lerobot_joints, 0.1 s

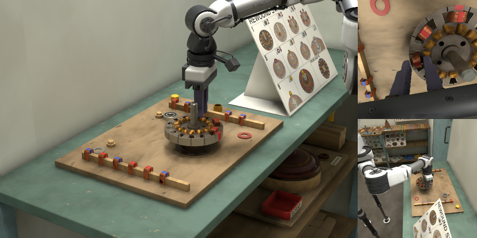R joints 67 108 -96 121 -78 76 39, 652 -53 92, 0 -1 -100, -22 98 0, 22. Torso joints 608. Base. Camera -21 1125 656, 49 -78 -40, -85 -53 0
{"j1.pos": 67.3, "j2.pos": 107.6, "j3.pos": -95.9, "j4.pos": 121.0, "j5.pos": -77.7, "j6.pos": 76.4, "j7.pos": 38.8, "grip.pos": 20, "t1.pos": 608.2, "forward.pos": 0.0, "left.pos": 0.0, "turn_left.pos": 0.0}

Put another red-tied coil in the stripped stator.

{"j1.pos": 67.7, "j2.pos": 108.3, "j3.pos": -94.4, "j4.pos": 120.2, "j5.pos": -76.3, "j6.pos": 77.5, "j7.pos": 36.3, "grip.pos": 20, "t1.pos": 608.3, "forward.pos": 0.0, "left.pos": 0.0, "turn_left.pos": 0.0}
